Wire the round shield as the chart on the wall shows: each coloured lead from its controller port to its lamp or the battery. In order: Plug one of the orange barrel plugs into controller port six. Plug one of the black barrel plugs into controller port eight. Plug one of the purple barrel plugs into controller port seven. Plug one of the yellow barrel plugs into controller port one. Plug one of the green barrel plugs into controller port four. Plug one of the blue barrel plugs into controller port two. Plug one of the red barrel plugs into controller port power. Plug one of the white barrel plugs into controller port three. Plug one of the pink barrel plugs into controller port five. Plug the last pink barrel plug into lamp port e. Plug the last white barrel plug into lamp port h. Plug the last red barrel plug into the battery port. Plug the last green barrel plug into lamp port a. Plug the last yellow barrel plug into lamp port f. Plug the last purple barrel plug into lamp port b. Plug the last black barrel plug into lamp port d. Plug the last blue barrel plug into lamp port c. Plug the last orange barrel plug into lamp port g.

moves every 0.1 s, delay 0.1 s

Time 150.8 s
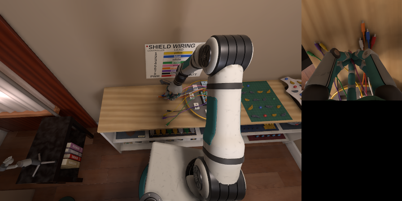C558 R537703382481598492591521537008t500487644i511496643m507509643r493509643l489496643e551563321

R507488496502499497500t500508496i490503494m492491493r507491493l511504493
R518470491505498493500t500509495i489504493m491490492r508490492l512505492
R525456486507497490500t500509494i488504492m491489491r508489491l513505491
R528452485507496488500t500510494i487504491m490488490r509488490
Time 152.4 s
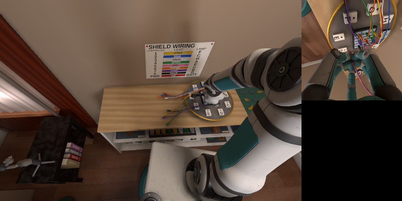C558 R595671356538589527574454549005t500489643i510497642m507508643r494508643l490497642e558535278

R509535496
R502539498t500518488i476508481m483479479r516479480l525508480
R501536499
R500522499
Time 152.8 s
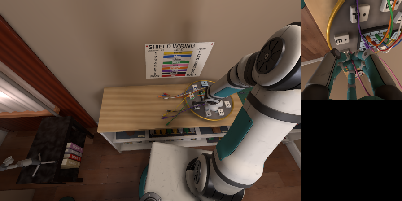C558 R599686354541587527572451549005t500489643i510497642m507508643r494508642l491497642e562540290

hold
hold
hold
hold
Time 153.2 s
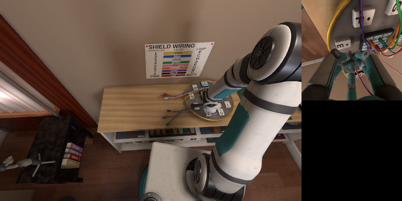C558 R599690354541587528572450549005t500489643i510497642m507508643r494508643l491497642e563543296

hold
R499505499
R498510498
R498510499
R499508499
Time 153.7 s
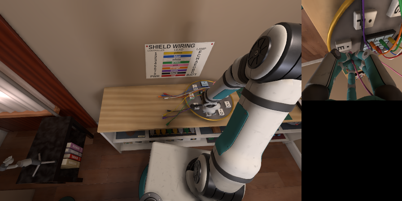C558 R598692354541587527572450549005t500489643i510497642m507508643r494508643l491497642e563544298

R500507499
R501507499
R501507499
R501509499
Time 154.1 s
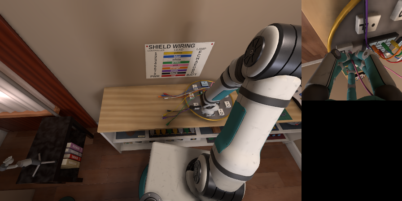C558 R598695354541587528572450549005t500490643i510497642m507508643r494508643l491497642e564546301

R502508500
R502508500
hold
hold
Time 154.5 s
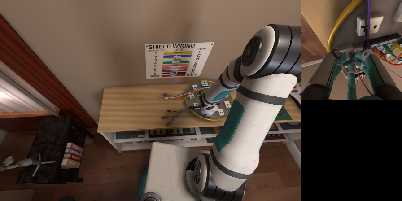C558 R598697354542587528572450548005t500490643i510497642m507508643r494508643l491497642e564547303

hold
R501502499499500500500t500516489i478507483m484480481r515480481l523507482
R501500499t500506496i489503493m492490492r508490492l511503493
R501500500t500494502i504498502m502504501r498504501l495498502
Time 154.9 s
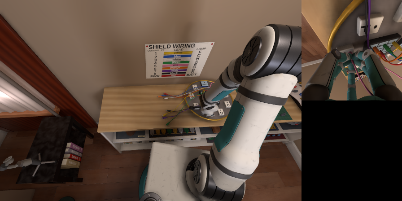C558 R598697354542587527572450549005t500490643i510497642m507508643r493508643l491497642e564547303

Rt500490504i510496505m505509504r494509504l490497504
R501500499t500489504i511496505m506510504r494509504l489496504
Rr495508504l490497504
Rt500497500i503499501m502503501r498503501l496499501
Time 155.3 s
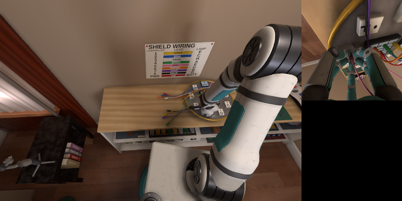C558 R598697354542587527572450549024t500479647i519494647m512516646r488516646l481494646e564547302

R500499498i501500500
R496498496t500498500i501500500m501501500r499501500l499500500
R491496493t500499500r499501500
R482495486t500497500i503499500m502502500r498502500l497499500
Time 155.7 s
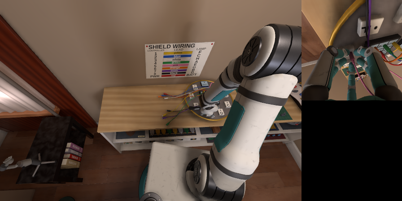C558 R597697353542587527572450549029t500477647i521493647m513518647r487518647l479493647e564547302

R475495481t500499500i501499500m501501500r499501500l499499500
R472495480t500498500i502499500m501502500r499502500l498499500
R475496482
R485498489
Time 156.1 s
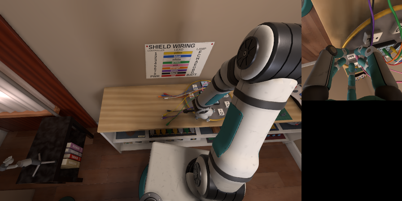C558 R586695346542587527572450549033t500475647i523492647m514520647r486520647l477492647e558544298

hold
R501500499
hold
hold
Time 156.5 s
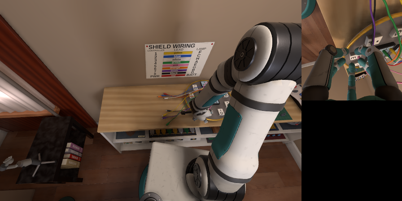C558 R584695344542587527572450549035t500475647i524492647m515521647r485521647l476492647e556543297

hold
R501487499499500502500
R501474499498500503500
R501469499498500504500
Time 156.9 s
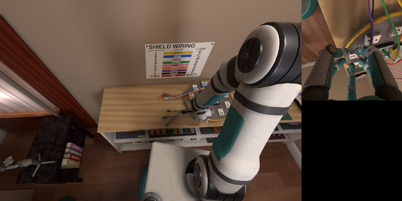C558 R584691344540588526572452549035t500475647i524492647m515521647r485521647l476492647e556542294

R501470499497500504500
R502470500497500504500
R501470500497500504500
R501470500497500504500
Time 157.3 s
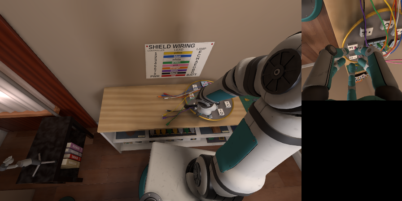C558 R584678344535591523575458551035t500475647i524492647m515521647r485521647l476492647e556535278

R501468499497500505500
R501461499496500506500
R500455500495500507500t500501500m500499500r500499500l501500500
R492457509495502508500
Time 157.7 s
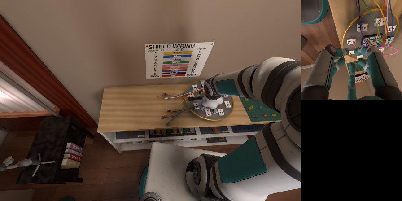C558 R584662344528594518578466553035t500475647i524492647m515521647r485521647l476492647e554532263

R482465521496504510500i498501500m499499500r501498500l502501500
R472480532497506510500t500502499i496502498m498497498r502497498l504501498
R465495539497507509500t500505498i491503496m495493497r505493496l508503496
R462504542497508509500t500502500i498500500m499498500r501498500l502501500
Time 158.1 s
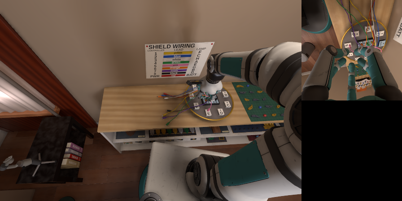C558 R574650354516598512585480549030t500476646i521493646m514519646r487518646l479493646e554532261

R463507542498508509500t500502499i496501499m498497499r502497499l504501499
R467518537498508509500t500498501i503499502m502502502r498503502l497499502
R472532531498509509500t500500501i499500500m499500500r501500500l500500501
R478544525498509509500t500505498i493502497m495494497r504494497l507502497
